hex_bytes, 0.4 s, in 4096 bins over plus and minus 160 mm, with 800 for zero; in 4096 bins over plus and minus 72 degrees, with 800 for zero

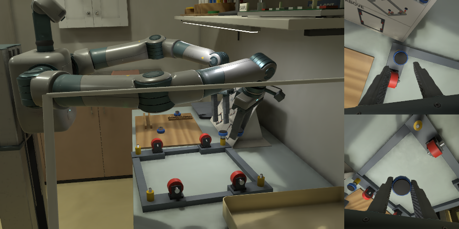R 213 400 1083, -19 92 33, -63 14 -76, 40. L 201 452 1386, 3 99 -11, 60 -11 -79, 54. Base. Camera 594, -1 29 96, 100 3 0

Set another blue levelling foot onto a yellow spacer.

C8F8ADA12726996710FEC84680F9078468177E7944800800800
